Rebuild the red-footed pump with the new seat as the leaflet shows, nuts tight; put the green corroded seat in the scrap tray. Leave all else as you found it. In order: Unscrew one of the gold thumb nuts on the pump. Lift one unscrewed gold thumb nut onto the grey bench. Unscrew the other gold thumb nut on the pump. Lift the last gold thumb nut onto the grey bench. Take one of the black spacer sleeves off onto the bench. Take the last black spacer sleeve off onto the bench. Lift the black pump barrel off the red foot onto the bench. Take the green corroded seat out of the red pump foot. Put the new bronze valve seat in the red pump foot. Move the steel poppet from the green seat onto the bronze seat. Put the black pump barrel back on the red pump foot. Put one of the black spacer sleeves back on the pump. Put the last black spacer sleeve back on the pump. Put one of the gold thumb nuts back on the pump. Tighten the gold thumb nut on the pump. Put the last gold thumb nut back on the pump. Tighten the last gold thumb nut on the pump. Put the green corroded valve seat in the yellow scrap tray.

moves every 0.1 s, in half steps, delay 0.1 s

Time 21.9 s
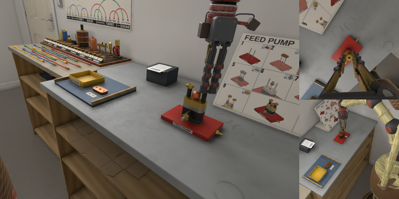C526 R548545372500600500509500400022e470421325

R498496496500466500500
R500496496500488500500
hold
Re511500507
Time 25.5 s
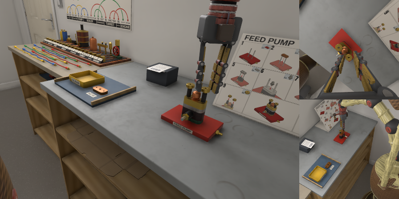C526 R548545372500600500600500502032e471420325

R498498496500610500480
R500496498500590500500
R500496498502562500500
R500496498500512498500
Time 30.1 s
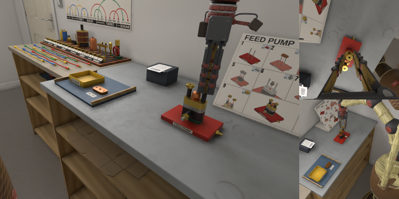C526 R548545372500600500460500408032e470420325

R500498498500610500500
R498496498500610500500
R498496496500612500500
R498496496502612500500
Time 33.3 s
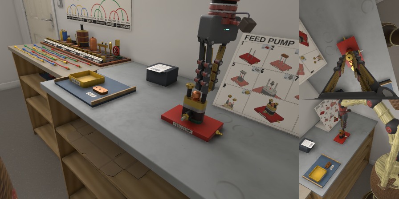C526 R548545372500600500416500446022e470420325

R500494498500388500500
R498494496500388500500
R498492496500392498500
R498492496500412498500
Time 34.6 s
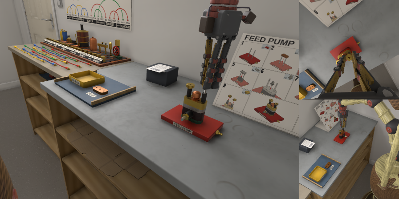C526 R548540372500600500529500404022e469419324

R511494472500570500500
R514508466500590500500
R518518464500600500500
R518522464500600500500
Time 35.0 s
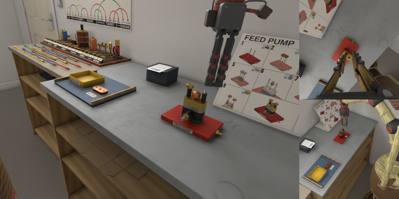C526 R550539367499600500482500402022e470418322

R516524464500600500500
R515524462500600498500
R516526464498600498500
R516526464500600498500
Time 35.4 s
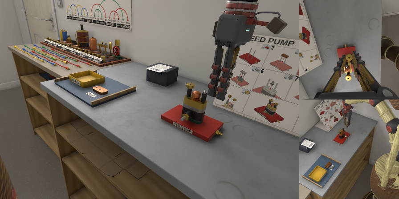C526 R554544360499600500421499439022e473420319

R518530464500600498500
R516532464500600500500
R516536464500602500500
R516540464500600498500
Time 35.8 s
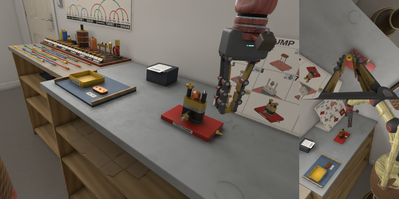C526 R558551353499600500400499508022e477424317

R516548464500600498500
R516554468500594498500
R511554476500570498500
R504552483500542498500
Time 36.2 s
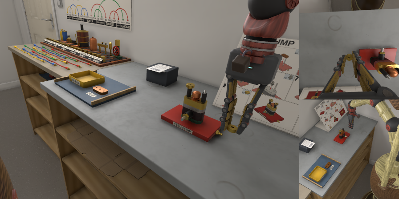C526 R562562346499600500430500572022e483430315

R501540492500518498500
R498532498500506500500
R498524500
R498522500502500500511
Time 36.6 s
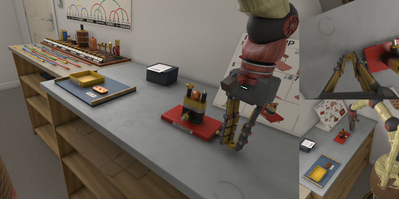C526 R562572344499600499446500584022e486435316

R498512498
R498502498
hold
hold
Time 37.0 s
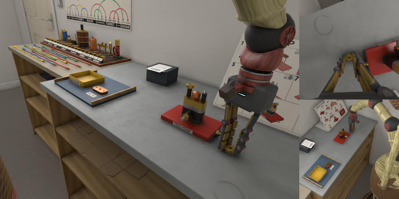C526 R562575344499600500446500584022e488437316

hold
hold
hold
hold
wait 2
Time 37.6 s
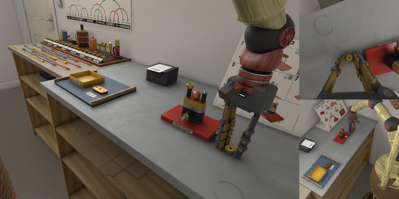C526 R562575344499600500446499584033e488437316

hold
R498496500
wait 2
R498496500
hold
R498492500
R498476498
R498454498500502500500
R494422503500514500500
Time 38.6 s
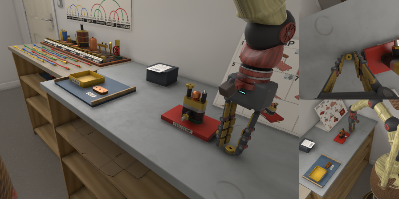C526 R562573344499600500446500584033e487436316

R489402511500530500500
R481396527500558500500
R472406538500586500500
R469426544500602500500
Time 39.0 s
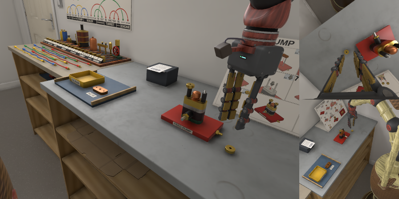C526 R560553348500600500474500597033e480426315

R467444544500606502500
R467462544500606502500
R469466544500606500500
R469474544500606500500
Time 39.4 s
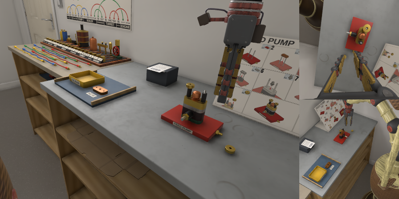C526 R553543358500600500549500587033e472419318

R469476544502606500500
R467480544502604500500
R469480542502606500500
R467484542500606500500
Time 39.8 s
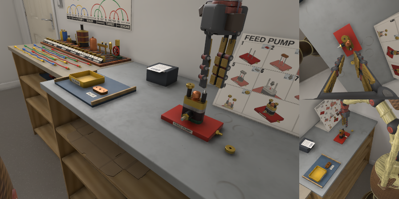C526 R547539368500600500596500529033e468417321

R469488542502606500500
R469496544502604500500
R471504540502598500500
R479514527500570500500
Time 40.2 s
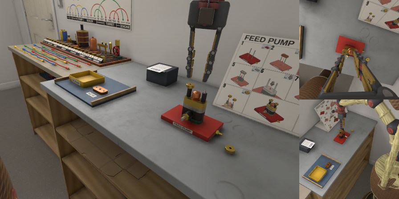C526 R540537377500600500589500454033e464416325

R488518514500540500500
R496512502502518500500
R500502498
hold
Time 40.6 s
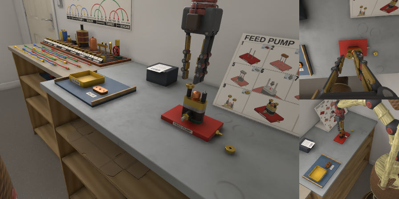C526 R538541381500600500573500432033e464417328

Re515502510
hold
hold
R498508496500498500500
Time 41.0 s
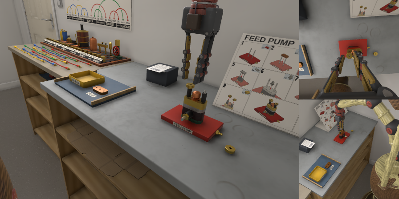C526 R538541381500600500573500432033e465417328

R495516495500496500500
R495522495
R498518496
R498512496
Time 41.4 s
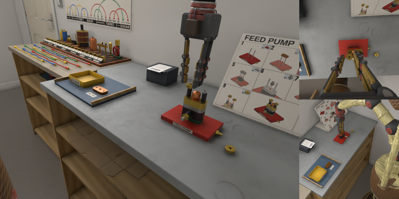C526 R538545380500600500575500434033e465418329

hold
hold
R500496498500500500479
hold
hold
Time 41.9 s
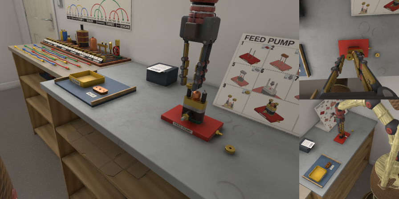C526 R538546380499600499575500433033e466419329

R500496496
hold
hold
hold
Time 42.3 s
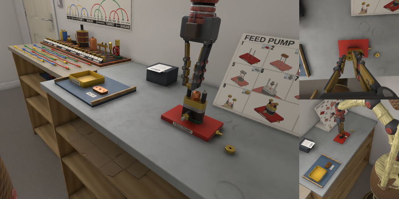C526 R538546380499600499575500434023e466419329

hold
hold
hold
hold
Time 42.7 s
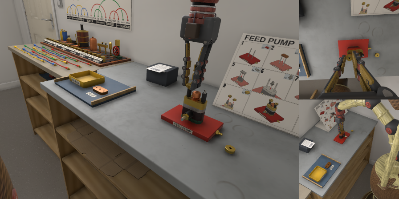C526 R538546380499600499575500433023e466419329

hold
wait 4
R497496494500476500500
R497496494500450500500
R498496496500422502500
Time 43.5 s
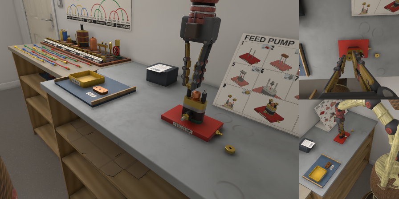C526 R538546380500600500579500438022e466419329

R500494496500400502500
R500494496500388502500
R500494496500386502500
R500494496500386502500
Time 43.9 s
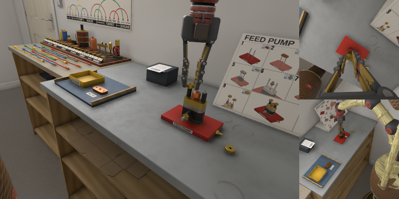C526 R538546380500600500600500500022e466419329

R500496496500386502500
R500496496500386502500
R500496498500386502500
R498494498500386500500
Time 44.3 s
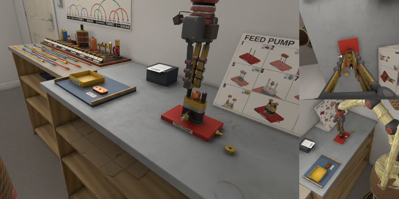C526 R538546380499600500567500574022e466419329

R498494498500386500500
R498494498500384500500
R498496498500384500500
R498496498498386500500
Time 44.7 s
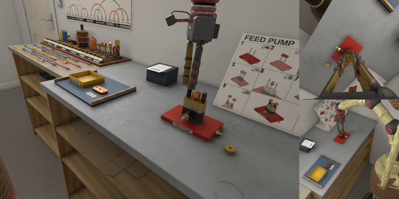C526 R538546380499600500490500599022e466419328

R498494498498386500500
R498494498500386500500
R496494499500386500500
R496496499500386500500
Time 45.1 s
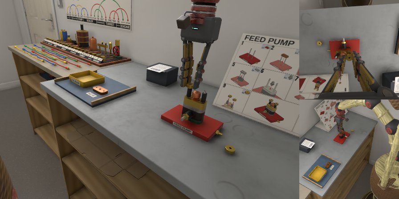C526 R538546380499600500419500559022e466419329

R496496499500386500500
R496496497498386500500
R496496497498386500500
R496494497500386502500
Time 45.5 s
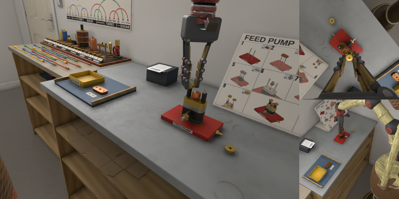C526 R538546380500600500402500480022e466419329

R496494497500386502500
R496496497500386502500
R496496497498386500500
R496496497498386500500
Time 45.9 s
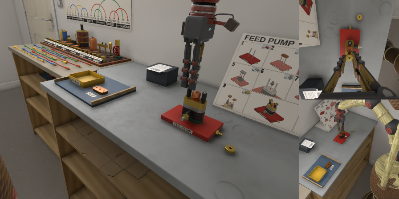C526 R538546380499600500449500414022e466419328

R498496496500390502510
R497496494500410502500
R497496494498434500500
R498496496498464500500
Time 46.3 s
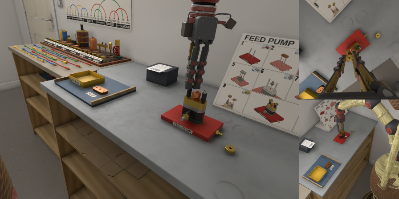C526 R538546380499600500523500403022e466419329

hold
R500496496
hold
hold
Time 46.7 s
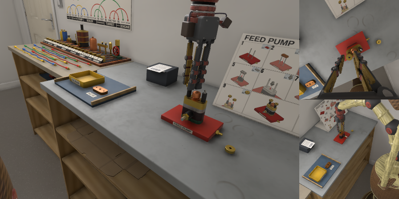C526 R538546380499600499538500407032e466419329

hold
R498496496502522500500
R498496496502548500500
R500496496500578500500
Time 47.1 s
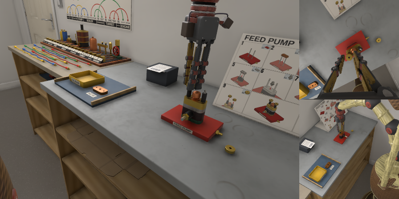C526 R538546380499600500527500404032e466419329

R500496498500602500500
R500498498500612500500
R498496498500614500500
R498496496500614500500
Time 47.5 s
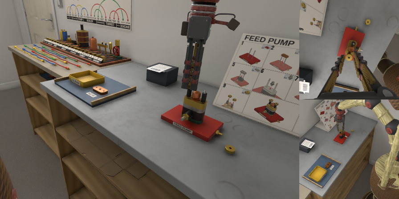C526 R538546380499600500456499410032e466419329

R500496496500614498500
R500498496500614498500
R500496498500614500500
R500496498500614500500
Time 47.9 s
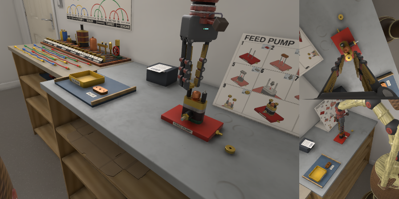C526 R538546380499600500404499472032e466419329

R500496496500614500500
R498498496500614500500
R498496496500614500500
R500496498500614500500
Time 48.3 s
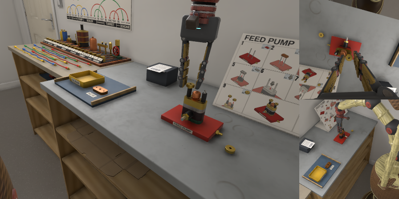C526 R538546380499600500415499552032e466419329

R500496498500614498500
R500496496500614498500
R498496496502614500500
R500496496502614500500
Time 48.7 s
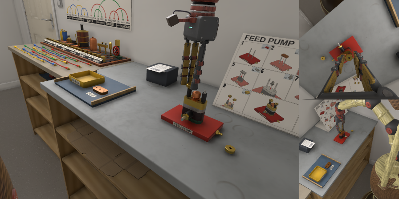C526 R538546380499600499482500598032e466419329

R500498496500614500500
R500498498500614500500
R498496498500614500500
R498496498500612500500
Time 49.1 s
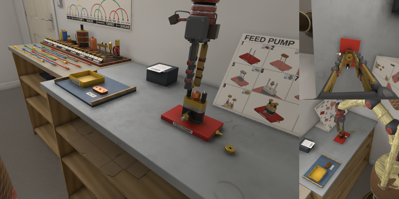C526 R538546380499600500560501580032e466419329

R498496496500612498500
R500496496500614498500
R500496498500614500500
R500496498502614500500
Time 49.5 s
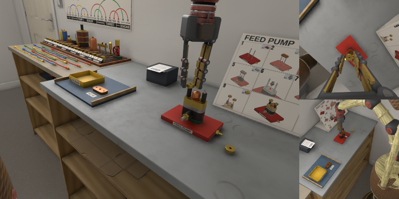C526 R538546380499600499600501509032e466419329

R500498496500610498480
R498496496500590498500
R498496498500560500500
R500496498500512500500
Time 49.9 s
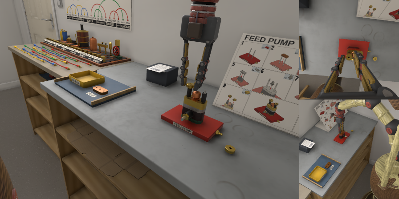C526 R538546380499600500581500442032e466419329

R500498496500466500500
R500498496502426500500
R500496496500400500500
R500496496500388500500
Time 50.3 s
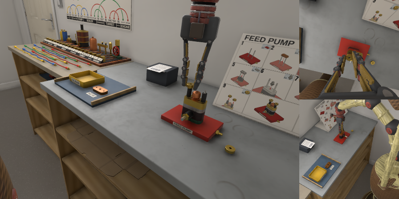C526 R538546380499600500595501470023e466419329

R500496496500384500500
R500496496500384500500
R500496496500386500500
R500496496500386500500
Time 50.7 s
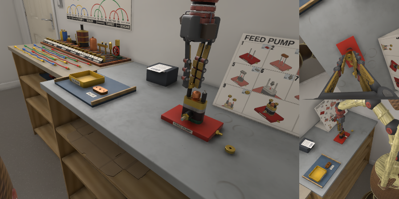C526 R538546380500600500586500551022e466419329

R500496496500386502500
R500496496500386502500
R500496496500386500500
R500496496500386500500
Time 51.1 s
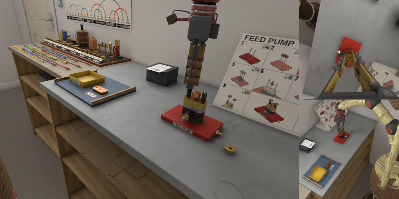C526 R538546380499600500521500598022e466419328

R498496498500386500500
R498496498500386500500
R498496498500386500500
R498496496500386500500
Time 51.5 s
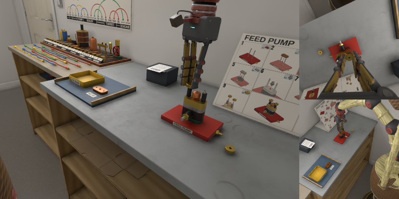C526 R538546380499600500442499581022e466419328

R498496496500386500500
R498496496500386500500
R498496496500386500500
R498496496500386500500
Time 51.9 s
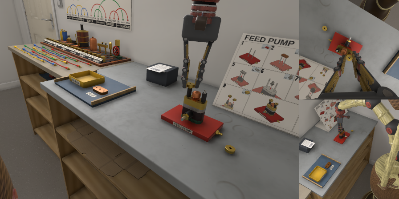C526 R538546380499600500401499511022e466419328

R498496496500386500500
R498496496500386500500
R498496496500386500500
R498496496500386500500
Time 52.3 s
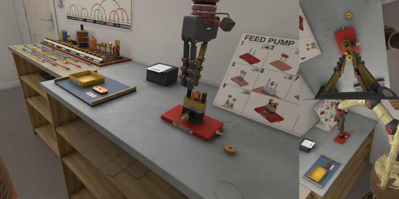C526 R538546380499600500425500434022e466419328

R497496494500386500500
R497496494500386500500
R497496494500390500510
R497496494500410500500
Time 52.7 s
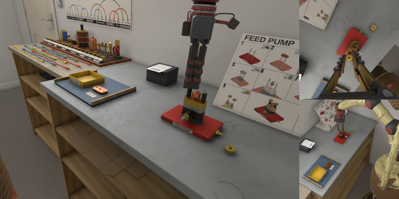C526 R538546380499600500498500400022e466419328

R497496494498434500500
R497496494500464500500
R500496496500488500500
hold
